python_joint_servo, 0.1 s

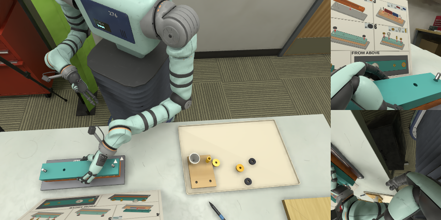R joints -9 18 -21 134 -138 75 -52, 307 -19 133, 43 87 25, -21 36 -91, 81, tips 13 -10 103, 18 89 104, 3 90 105. L joints 13 14 -17 108 17 -55 95, 533 115 59, 42 -68 -60, -84 -54 1, 50, tips 13 -6 105, 18 -69 105, 3 -69 105. Torso joints 219. Base. Camera 550 440 792, -45 -21 -87, -47 88 3
right.servo_j([-0.154, 0.311, -0.365, 2.345, -2.404, 1.307, -0.910])
right.gripper.move(0.081)
right.move_thumb(0.013, -0.010, 0.103)
right.move_index(0.018, 0.089, 0.104)
right.move_middle(0.003, 0.090, 0.105)
left.servo_j([0.234, 0.253, -0.303, 1.883, 0.297, -0.959, 1.665])
left.gripper.move(0.050)
left.move_thumb(0.013, -0.006, 0.105)
left.move_index(0.018, -0.069, 0.105)
left.move_middle(0.003, -0.069, 0.105)
torso.move(0.219)
base.move(0.000, 0.000, 0.000)

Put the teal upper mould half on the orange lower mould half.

left.servo_j([0.233, 0.253, -0.302, 1.879, 0.295, -0.953, 1.663])
left.gripper.move(0.035)
left.move_thumb(0.015, -0.036, 0.100)
left.move_index(0.018, -0.050, 0.102)
left.move_middle(0.003, -0.059, 0.103)
